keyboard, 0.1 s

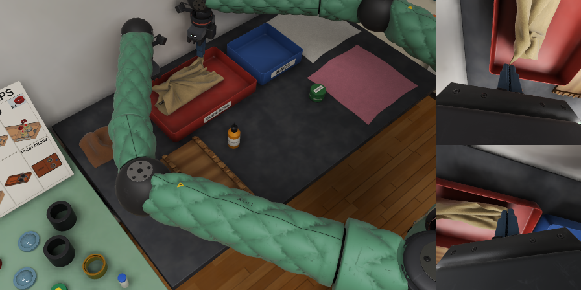R -57 1014 1119, -4 100 -4, 40 5 92, 2. L -217 1010 954, 0 100 0, 63 0 -78, 1. Base. Camera 1091, 0 81 59, 100 0 0

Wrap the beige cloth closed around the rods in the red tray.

R> d1 r3 q3 x2 L> z2
